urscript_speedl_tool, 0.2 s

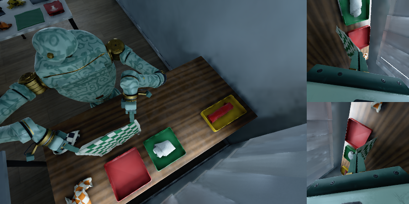R -363 671 67, 50 83 -24, -76 56 33, 2. L -111 671 215, -4 83 -55, 11 -55 -83, 2. Base. Camera 1005, 0 91 42, 100 0 0

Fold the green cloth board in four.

speedl(in_tool([-0.026, 0.066, 0.007, -0.19, -0.07, 0.18]), a=5) # right
rq_move(247) # right
speedl(in_tool([-0.027, -0.059, 0.012, 0.20, -0.05, -0.05]), a=5) # left
rq_move(247) # left
set_base([0.000, 0.000, 0.00])
